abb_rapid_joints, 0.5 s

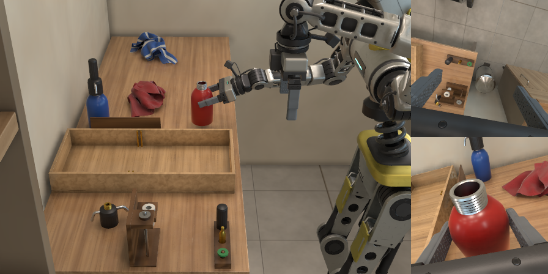R joints 2 43 -12 103 9 -31 -144, 551 -349 133, 93 0 -37, -1 -100 0, 79. L joints -4 137 20 88 137 -101 14, 362 368 504, 0 0 -100, 0 100 0, 110. Torso joints 472. Base. Camera 540 1437 1070, 0 -85 -52, -100 0 0
T_ROB_R: MoveAbsJ [2.1,42.6,-11.6,103.2,8.7,-30.8,-143.6], vmax, fine, tool0;
T_ROB_R: g_MoveTo 79.4;
T_ROB_L: MoveAbsJ [-4.5,136.7,20.4,88.4,137.1,-100.7,13.8], vmax, fine, tool0;
T_ROB_L: g_MoveTo 110.0;
Set_torso [471.7];
Set_base [0.0,0.0,0.0];

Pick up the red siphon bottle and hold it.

T_ROB_R: MoveAbsJ [7.6,50.8,-9.2,113.8,18.9,-43.6,-143.6], vmax, fine, tool0;
T_ROB_R: g_MoveTo 70.0;
T_ROB_L: MoveAbsJ [-4.4,136.5,20.3,88.7,137.1,-100.5,13.9], vmax, fine, tool0;
Set_torso [472.7];
